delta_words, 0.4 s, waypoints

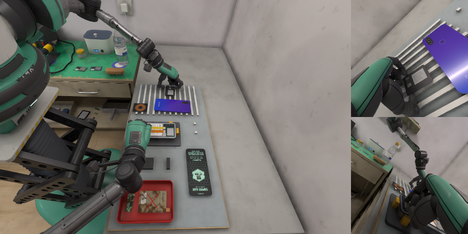R -109 488 355, -2 76 65, -1 -65 76, 0, tips 21 44 80, 16 52 126, 6 44 74, -10 40 66, -22 39 60. L 4 516 632, 1 100 1, -100 1 1, 30, tips 16 -16 107, 16 -78 108, 6 -44 74, -10 -40 66, -22 -39 59. Base. Camera 538, 5 75 66, 100 -6 0

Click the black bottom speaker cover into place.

R down 12 away 1 tipnear 1t501500500i502487496m500500500r500500500l500500500 L right 2 down 2 away 1 tipaway 0 open 1t500500500i500500500m500500499r500500500l500500500 B500500500
